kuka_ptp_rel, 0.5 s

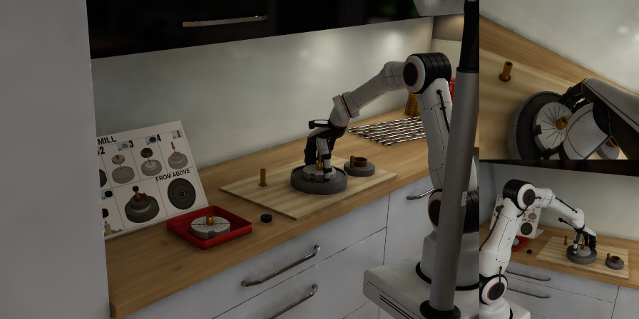R joints 6 23 98 -11 27 0, 738 -59 71, 0 0 -100, 99 -16 0, 107, tips 21 6 177, 30 134 178, 6 135 178, -18 128 173, -40 130 154. Torso joints 504. Base. Camera -901 1116 783, 84 -44 -32, -46 -89 0

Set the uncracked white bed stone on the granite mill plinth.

PTP_REL {A1 0.02, A2 -0.94, A3 -0.99, A4 -0.22, A5 2.23, A6 -0.99}
GRIP(115.3)
SET_thumb({thumb_x -1.2, thumb_y -37.7, thumb_z 1.7})
SET_index({index_x 0.9, index_y 26.9, index_z -1.2})
SET_middle({middle_x -0.2, middle_y 15.9, middle_z 0.1})
SET_ring({ring_x 0.0, ring_y 4.9, ring_z 0.0})
SET_little({little_x -0.1, little_y 3.3, little_z -1.3})
